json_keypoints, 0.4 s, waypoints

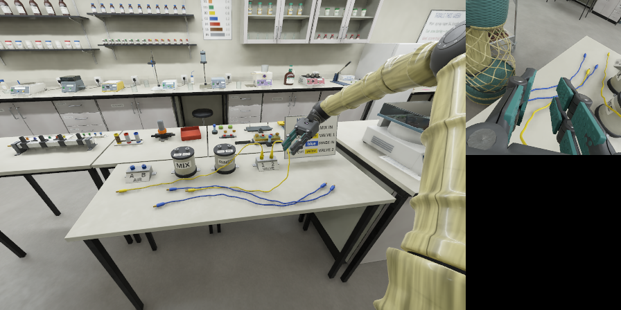R 657 -486 235, -26 83 -50, 96 30 0, 32. Base. Head -20 32. Camera 134 -37 600, 79 -29 -53, -35 -94 0
{"arm": {"points": [688.0, -585.9, 294.6, 632.3, -494.1, 235.3, 681.7, -478.7, 235.2]}, "base": [0.0, 0.0, 0.000], "head": [-0.356, 0.559]}

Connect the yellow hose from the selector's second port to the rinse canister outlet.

{"arm": {"points": [728.4, -481.9, 323.9, 647.5, -427.7, 249.1, 686.7, -394.0, 249.0]}, "head": [-0.355, 0.560]}
